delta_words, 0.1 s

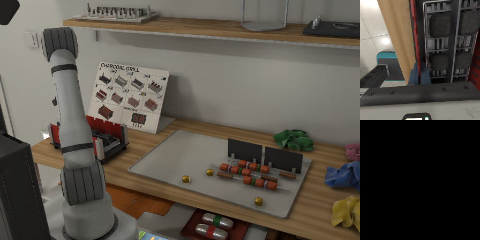R -456 692 1356, 0 100 0, 53 0 85, 3. Base. Camera 1638, -1 42 91, 100 3 0

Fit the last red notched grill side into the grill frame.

R down 6 close 3 B500500500
